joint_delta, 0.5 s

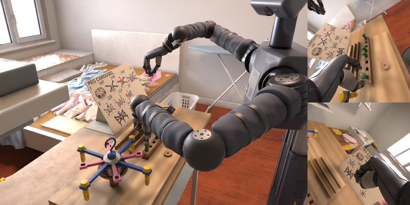R joints 113 49 -98 118 67 -69 66, 545 -143 1145, 14 2 -99, 98 17 14, 0, tips 13 43 123, 22 50 125, 4 51 126, -12 51 122, -27 53 109. L joints 75 47 -82 100 98 -56 -33, 510 114 955, 0 0 -100, -19 98 0, 32, tips 15 -23 124, 24 -70 125, 7 -70 125, -10 -41 66, -21 -39 59. Torso joints 725. Base. Camera 328 914 1486, 17 -89 -41, -98 -19 0

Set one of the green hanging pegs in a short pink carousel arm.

Rt501499500i500498500m500498499r500500500l500500500 L480497495492489516490501t500501500i500500500m500500500r500500500l499500500 B500500500
